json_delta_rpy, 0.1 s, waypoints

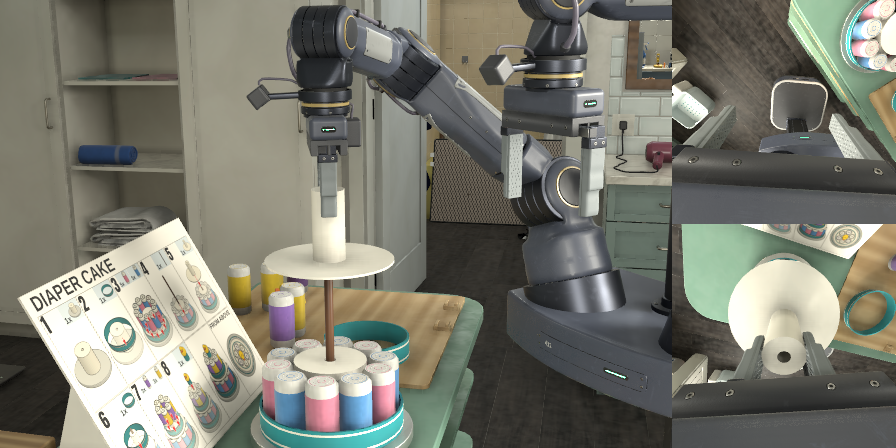R 541 -121 332, 0 0 -100, -43 -90 0, 43. L 416 163 375, 0 0 -100, 0 -100 0, 110. Base. Camera 1102 884 576, -48 -85 -23, -87 50 -2

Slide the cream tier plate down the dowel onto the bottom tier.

{"right": {"position": {"x": 1.6, "y": 1.0, "z": -5.5}, "rotation": {"roll": 0.2, "pitch": -0.2, "yaw": -0.1}, "grip": 0.30}, "left": {"position": {"x": -0.2, "y": -0.2, "z": 0.1}}, "base": {"forward": -0.3, "left": -0.2, "turn_left": 0.0}}
